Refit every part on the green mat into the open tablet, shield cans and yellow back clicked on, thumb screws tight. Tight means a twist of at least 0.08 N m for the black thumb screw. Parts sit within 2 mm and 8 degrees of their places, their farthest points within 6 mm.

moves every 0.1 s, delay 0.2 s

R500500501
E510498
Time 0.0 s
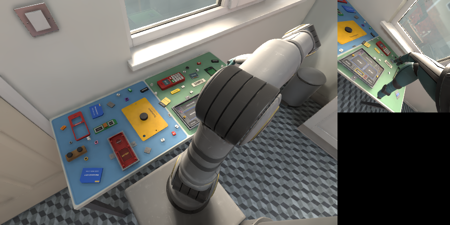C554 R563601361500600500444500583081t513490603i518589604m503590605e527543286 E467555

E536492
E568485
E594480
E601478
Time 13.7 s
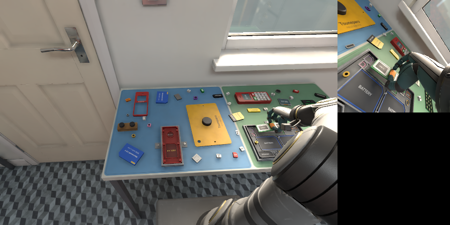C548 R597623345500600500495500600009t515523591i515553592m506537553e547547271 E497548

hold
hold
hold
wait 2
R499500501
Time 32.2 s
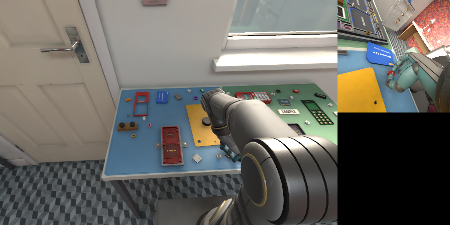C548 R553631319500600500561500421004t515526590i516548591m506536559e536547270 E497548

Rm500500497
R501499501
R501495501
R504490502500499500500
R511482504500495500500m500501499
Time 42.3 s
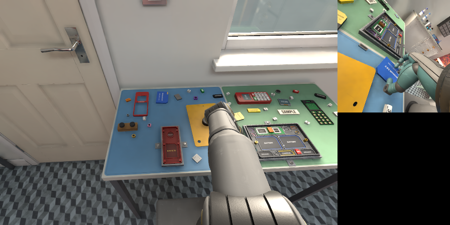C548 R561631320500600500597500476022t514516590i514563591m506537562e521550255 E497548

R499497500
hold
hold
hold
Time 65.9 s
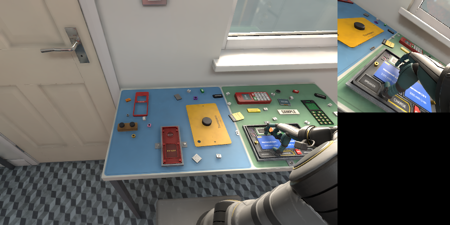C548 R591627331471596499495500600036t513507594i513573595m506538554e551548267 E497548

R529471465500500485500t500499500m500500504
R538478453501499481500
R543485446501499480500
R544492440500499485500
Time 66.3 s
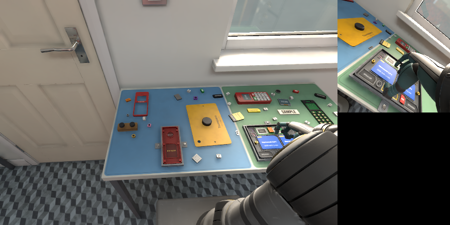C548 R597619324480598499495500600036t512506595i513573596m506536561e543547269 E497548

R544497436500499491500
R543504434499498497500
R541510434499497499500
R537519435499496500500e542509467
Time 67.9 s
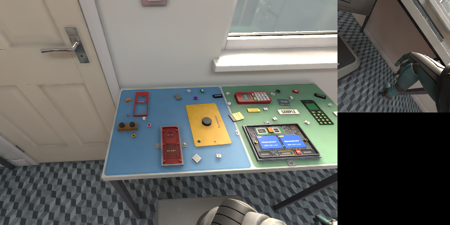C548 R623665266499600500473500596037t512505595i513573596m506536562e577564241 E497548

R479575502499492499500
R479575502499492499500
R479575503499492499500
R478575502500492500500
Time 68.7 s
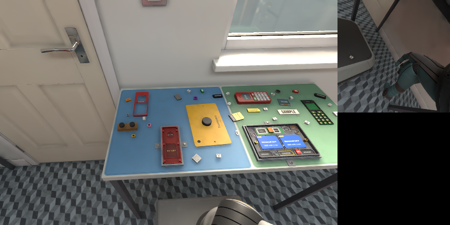C548 R609716267499600500456499590037t512505595i513573596m506536562e595598233 E497548

R449558497499495499500
R444550496500496500500e485545484
R442543496500497500500
R446533497
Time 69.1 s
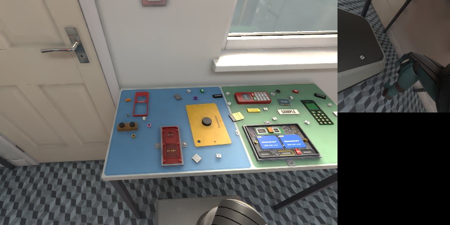C548 R595739267500600500449500586037t512505595i513573596m506536562e595617231 E497548

R454524498
R466515498e491515495
R477509499
R487504500
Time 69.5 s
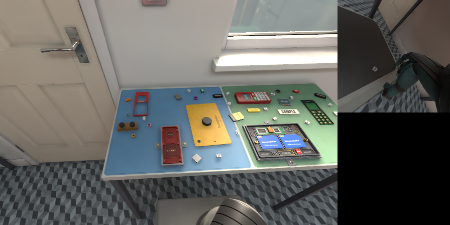C548 R577751266500600500447500585037t512505595i513573596m506536562e589629226 E497548

hold
hold
hold
hold
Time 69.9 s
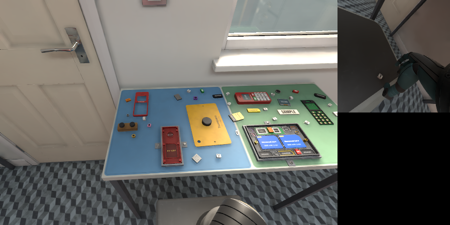C548 R571754265500600500447500585037t512505595i513573596m506536562e588632225 E497548

R500502500500499500500t500505496i500494496
R500504500t501511496i501489496
R499506501t501511497i501489497
R499507501500499500500t501510499i501491499
R499508501t502508500
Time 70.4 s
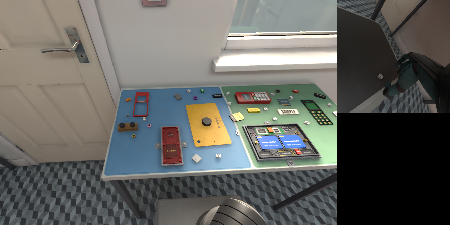C548 R571754265500600500447500585032t512508593i513570593m506536562e588632225 E497548

R499509501t501505500
R498509502500499500500t500501499i501494498m500500499e496510500
R499509502t499495499i500498500m499500500
R498508502500499500500t500501500
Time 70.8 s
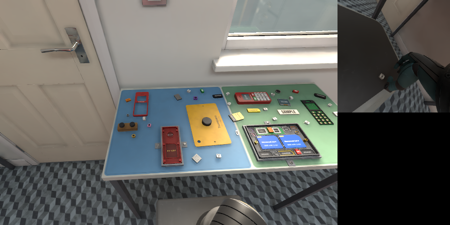C548 R571757266499600500446500584015t514520591i514559592m506536562e587635226 E497548

R499508501500499499500t501506498i501494498
R499508501t502516494i503485493m500500498
R499509502500499500500t500501500i500501501m500500501
R499508502
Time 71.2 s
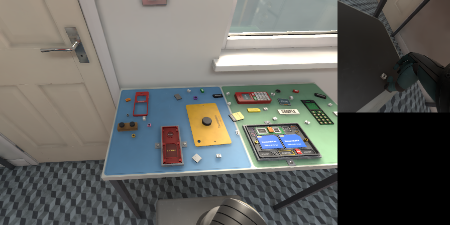C548 R570760266500600500445500583011t514522590i515555591m505536562e586637226 E497548

R499507502500499500500
R499505501
R499504501
R499503500499499500500
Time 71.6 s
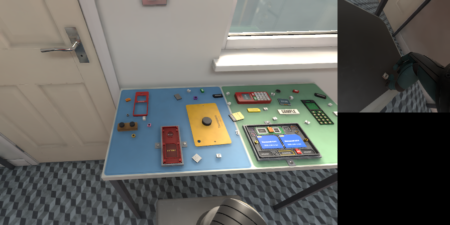C548 R570763266500600500444500583009t514524590i515555592m505536563e586640228 E497548

hold
hold
R500500500500500500500
hold
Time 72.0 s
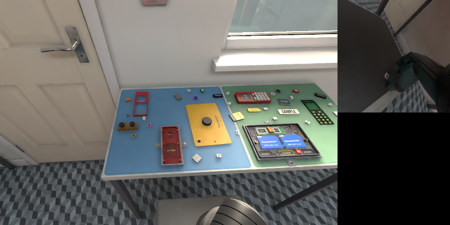C548 R570764267500600500443500582011t514523590i515556592m505536563e586641228 E497548

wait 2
R500501501
R500503501
R500505501
R500506501
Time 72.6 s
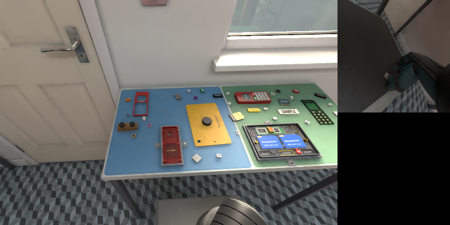C548 R570764266500600500443500582011t514523590i515556592m505536563e586641228 E497548

R500506500
R500506500
R500506500
R500506500
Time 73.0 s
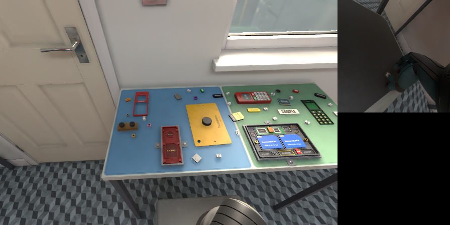C548 R570766267500600500443500582011t514523590i515556592m505536563e585643229 E497548

R500506501
R500505501
hold
hold
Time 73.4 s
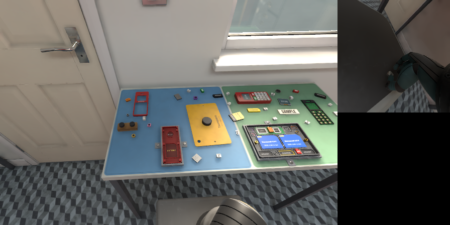C548 R570768267500600500443500582011t514523590i515556592m505536563e584645230 E497548

hold
R500500500
Rt500504500i500495500
hold
Rt501504500i501495500
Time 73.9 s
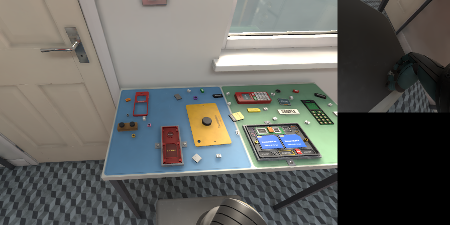C548 R570769267500600500443500582011t514523590i515556592m505536563e584646230 E497548

Ri501494499
Rt500502500
Ri500495500
Rt500498500i499500500
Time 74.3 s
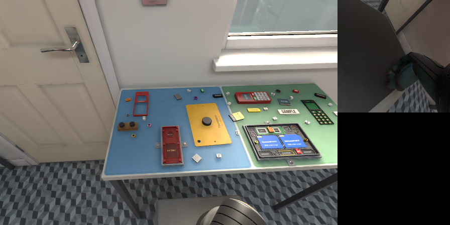C548 R570769267500600500443500582003t515527590i515550592m505536563e584646230 E497548

Rt500500499i500498499m500501499
Rt501504498i501495497m500500497
Ri501495498
Rm500500497
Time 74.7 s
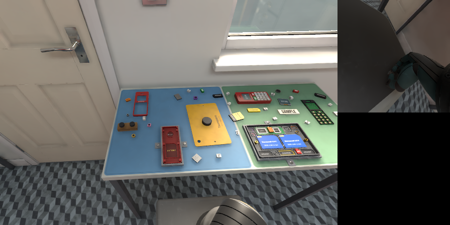C548 R570769267500600500443500582003t515527590i515548592m505536562e584646230 E497548

Rm500500497
hold
Rm500500497
hold
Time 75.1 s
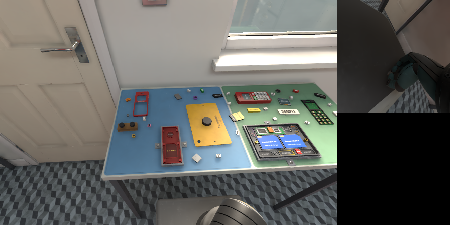C548 R570769267500600500443500582002t515527590i516547592m505536558e584646230 E497548

hold
R500497500m500501498
R500492500
R500484500
R501476500
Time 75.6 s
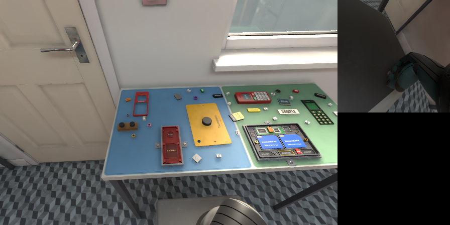C548 R570769267500600500443500582003t515527591i516547592m505537555e584646230 E497548

R506466500500501500500
R514460501500502500500e509463487
R529456501500504500500e510460490
R544457501500505500500e511459495
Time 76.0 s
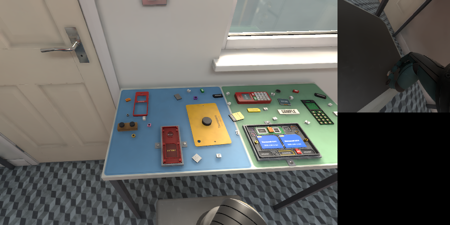C548 R571760267500600500444500583003t515527591i516547592m505537554e586639228 E497548

R556460501500507500500e512463501
R562462502501508500500e513467507
R563459501501509500500e511467507
R559454502501510500500e508464505
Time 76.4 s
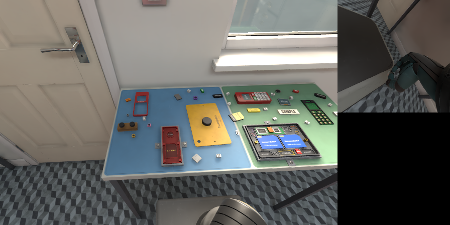C548 R585746267500600500449500586003t515527591i516547592m505537554e590626225 E497548

R552446502500510500500
R544439502500510500500
R536434502500511500500
R531431502500511500500
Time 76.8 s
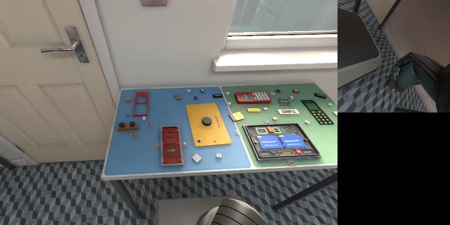C548 R605730267500600500459500591003t515527591i516547592m505537554e593613227 E497548

R529430502500512500500
R529430502500513500500e485446508
R529430502500514500500
R529430502501514501500
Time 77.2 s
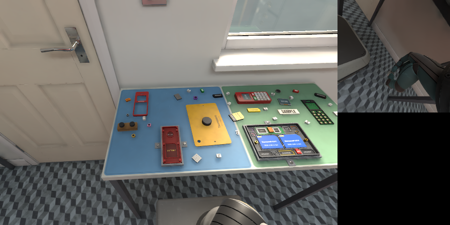C548 R616707268501600500471500596003t515527591i516547592m505537554e591595228 E497548

R529430503501514501500
R530430502501514500500
R530430503500514500500
R530430502500514500500
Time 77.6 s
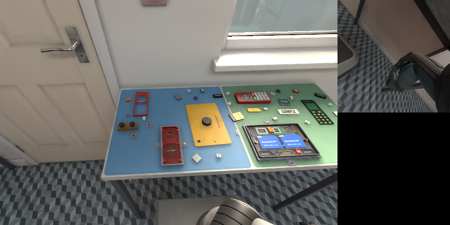C548 R626684268500600500487500599003t515527591i516547592m505537554e585578232 E497548

R530430503500514500500
R530430504500514500500
R529430508500515500500
R526431513500516500500
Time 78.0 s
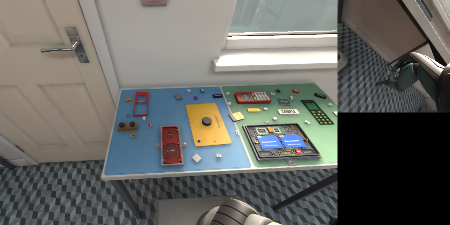C548 R634663269500600500501500600003t515527591i516547592m505537554e577566238 E497548

R521433523501517500500
R515437534501518500500
R508443546500518500500
R501451556500518500500
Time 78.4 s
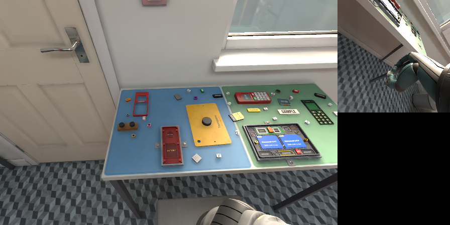C548 R644637274500600500522500598003t515527591i516547592m505537554e571558245 E497548

R495460564500518500500
R489469568501517500500
R485476571501516500500
R481482572500515500500
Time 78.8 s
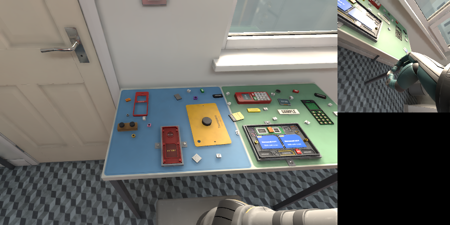C548 R645621292500600500542500591003t515527591i516547592m505537554e563552256 E497548

R479487573500514500500
R477491573500513500500
R475495572501512499500
R472498571501512499500
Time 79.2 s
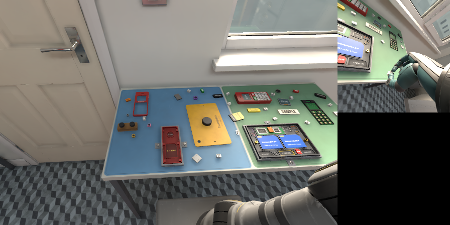C548 R639615316500600500557501582003t515527591i516547592m505537554e557549264 E497548

R462500563501515500500
R450502554501519500500
R438502539501521500500
R431503526501522500500
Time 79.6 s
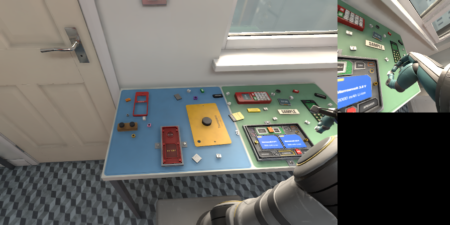C548 R630615336500600500567500574003t515527591i516547592m505537554e554549269 E497548

R428502510500520500500
R427503496500519500500e442499490
R429503483500516500500
R431504473500514500500
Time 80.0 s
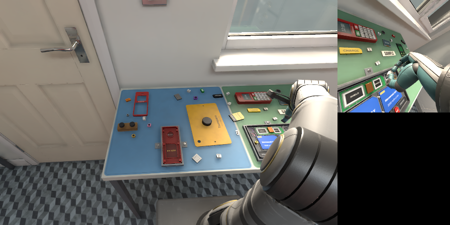C548 R605615347500600500584500555003t515527591i516547592m505537554e542547270 E497548

R435507468500512501500
R439510467500511501500
R447515470500509501500
R456520475500508501500
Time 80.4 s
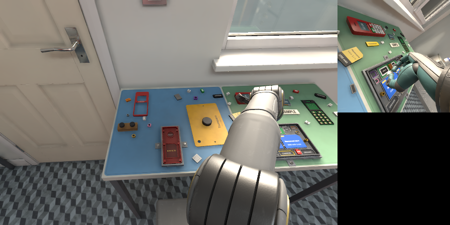C548 R585617340501600500591499542003t515527591i516547592m505537554e519550263 E497548

R469523483
R480524489499504502500
R490520495
R496514498
